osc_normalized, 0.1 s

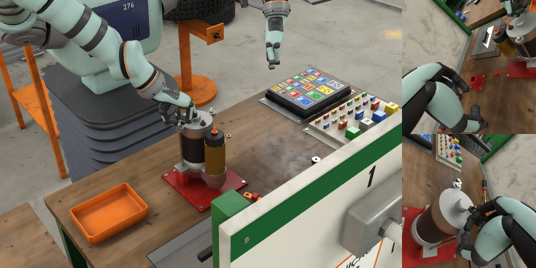R 421 -48 181, 0 0 -100, 63 77 0, 0, tips 15 29 90, 18 47 92, 6 37 54. L 443 211 253, 0 0 -100, -77 64 0, 15, tips 14 -20 91, 14 -59 92, 6 -37 62. Base. Camera 1133 -520 795, -64 48 -60, 62 79 -3

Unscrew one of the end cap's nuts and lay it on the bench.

[-0.001, 0.003, 0.003, 0.001, -0.009, 0.318, 1.00, 0.000, 0.000, 0.000, 0.000, 0.000, 0.000, 0.000, 0.000, 0.000, 0.000, 0.000, 0.000, 0.000, 0.000, 0.000, 0.61, 0.000, 0.000, 0.000, 0.000, 0.000, 0.000, 0.000, 0.000, 0.000, 0.000, 0.000, 0.000]
